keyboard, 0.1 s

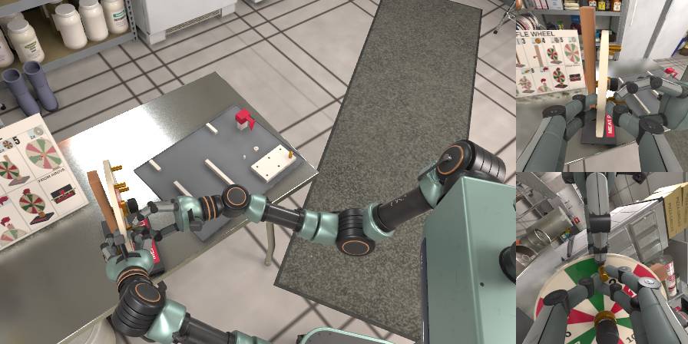R -207 872 455, -92 -10 -38, -10 -87 49, 0, tips 0 -7 144, 12 12 147, -12 -1 142. L -227 855 417, -33 49 81, 93 0 38, 6, tips 0 11 145, 12 -12 147, -12 -12 146. Base. Camera 1127, 6 81 58, 100 -8 0

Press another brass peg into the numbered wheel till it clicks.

R> d1 f1 L> d1 s1 thumb 0 2 0 index 0 -2 0 middle 0 -2 0
